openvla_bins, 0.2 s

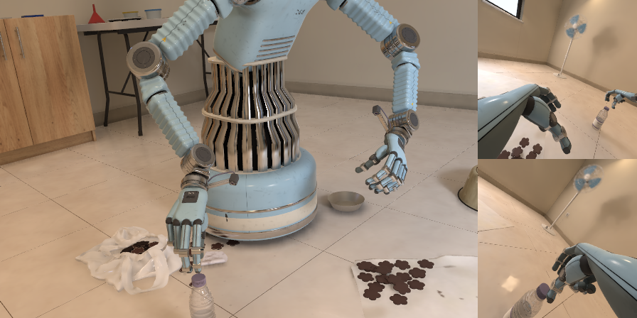R -92 217 929, 6 98 20, -11 20 -97, 52, tips 16 55 128, 25 123 127, 6 123 127, -9 63 72, -20 61 63. L 343 44 1149, -78 59 18, -4 -35 94, 82, tips 16 -40 127, 25 -138 127, 7 -139 127, -11 -139 122, -28 -142 106. Camera 739, -7 -94 -32

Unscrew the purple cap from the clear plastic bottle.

129 136 131 128 128 128 108 128 132 128 128 124 128 128 124 128 128 128 128 128 128 128 128 128 128 128 128 128 192 128 128 128 128 128 128 128 128 128 128 128 128 128 128 128
